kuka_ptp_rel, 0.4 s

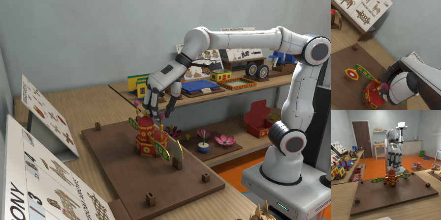R joints 30 -11 101 -4 61 -50, 528 -219 182, 0 -15 -99, 100 -6 1, 19, tips 22 47 177, 34 86 178, 9 88 178, -14 61 80, -31 60 72. Torso joints 221. Base. Camera 985 511 542, -50 -78 -37, -84 54 0

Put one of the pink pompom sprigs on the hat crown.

PTP_REL {A1 0.32, A2 0.16, A3 -2.03, A4 -0.77, A5 2.28, A6 -0.62}
GRIP(26.7)
SET_thumb({thumb_x -0.5, thumb_y -6.9, thumb_z 0.7})
SET_index({index_x 0.2, index_y 5.8, index_z 0.5})
SET_middle({middle_x -0.1, middle_y 5.8, middle_z 0.5})
